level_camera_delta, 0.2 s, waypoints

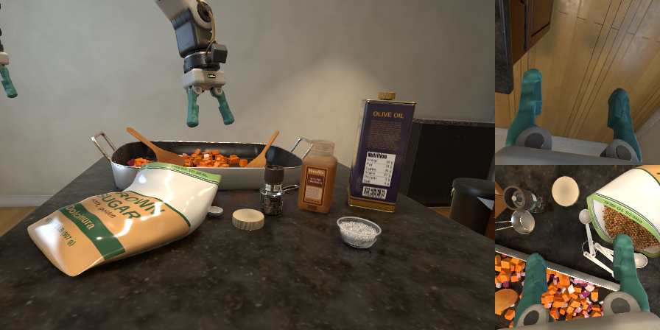R -67 57 566, 24 95 -21, -71 2 -70, 72. L -606 40 703, 0 100 0, -98 0 -18, 72. Camera 246, 2 25 97, 100 -6 0

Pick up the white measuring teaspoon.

R502593526493489497500 L500500499
